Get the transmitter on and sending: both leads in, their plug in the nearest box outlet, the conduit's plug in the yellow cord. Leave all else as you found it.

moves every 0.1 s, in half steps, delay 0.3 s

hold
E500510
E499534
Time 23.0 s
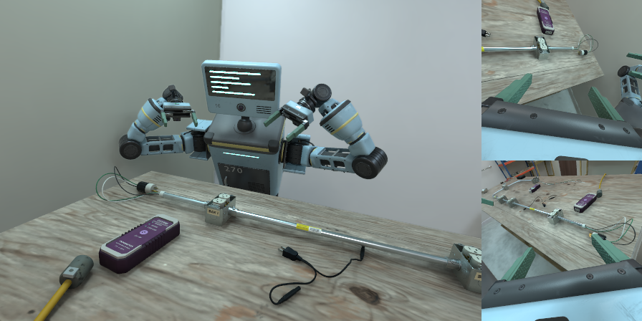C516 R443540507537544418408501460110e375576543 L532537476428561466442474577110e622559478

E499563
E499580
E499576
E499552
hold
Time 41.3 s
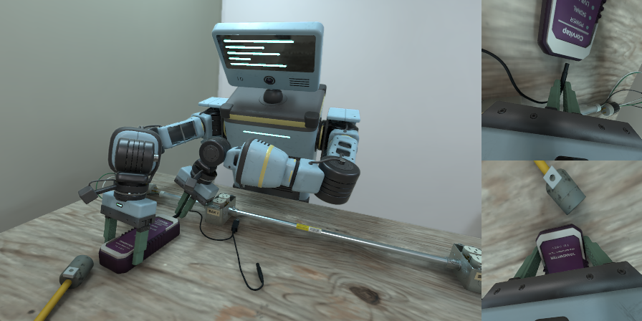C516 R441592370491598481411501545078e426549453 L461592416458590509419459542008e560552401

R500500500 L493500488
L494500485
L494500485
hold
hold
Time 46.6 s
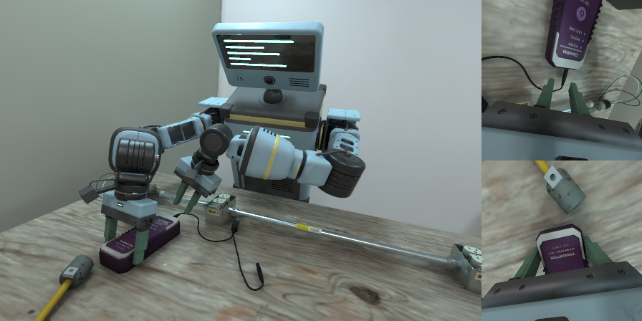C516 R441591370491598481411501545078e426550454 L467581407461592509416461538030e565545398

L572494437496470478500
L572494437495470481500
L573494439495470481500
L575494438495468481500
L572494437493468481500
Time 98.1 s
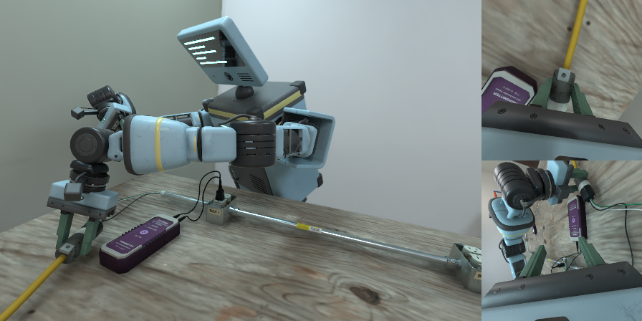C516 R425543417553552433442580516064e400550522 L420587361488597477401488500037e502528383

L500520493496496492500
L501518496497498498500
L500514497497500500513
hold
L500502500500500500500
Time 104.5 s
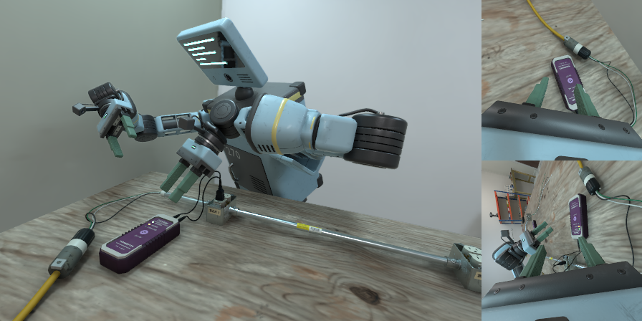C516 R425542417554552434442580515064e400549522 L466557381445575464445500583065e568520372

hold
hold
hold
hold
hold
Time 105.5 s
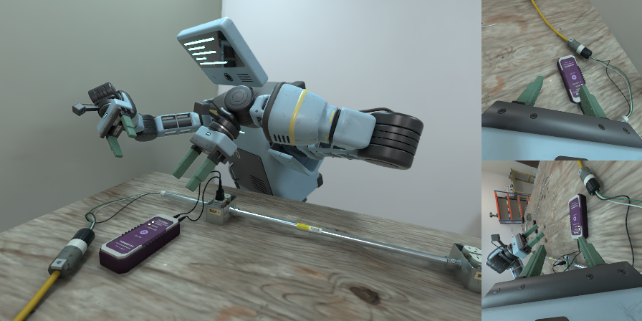C516 R425542417554552434442580515064e400549522 L470553380446576464445500584070e571521372

hold
hold
hold
hold
hold
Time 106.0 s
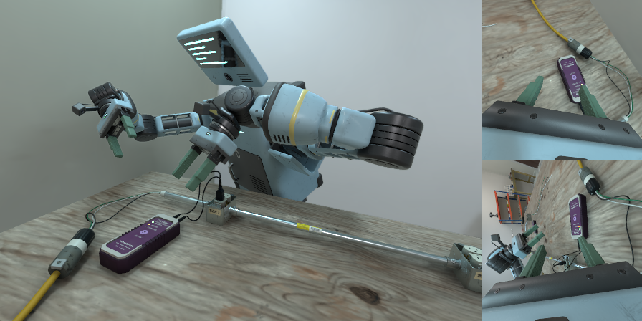C516 R425542417554552434442580515064e400549522 L470553380446576464445500584070e571521372

done
